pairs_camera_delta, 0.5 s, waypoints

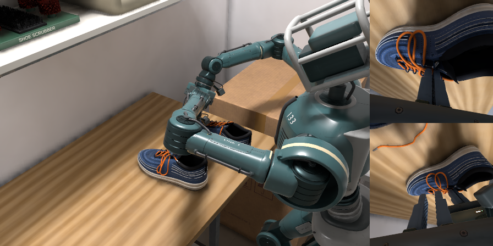R 17 -20 1329, -39 92 11, 63 35 -70, 14. L -39 99 1259, -41 84 35, 41 51 -76, 2. Base. Camera 919, -3 -82 -57

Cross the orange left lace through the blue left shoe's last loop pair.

R: position x=-1 y=+0 z=-1 rotation rx=-0.3 ry=+0.1 rz=+0.0 | L: position x=+6 y=-3 z=+0 rotation rx=+0.0 ry=+0.1 rz=+0.0 grip=-2 | base forward=+0 left=+0 turn_left=+0.0
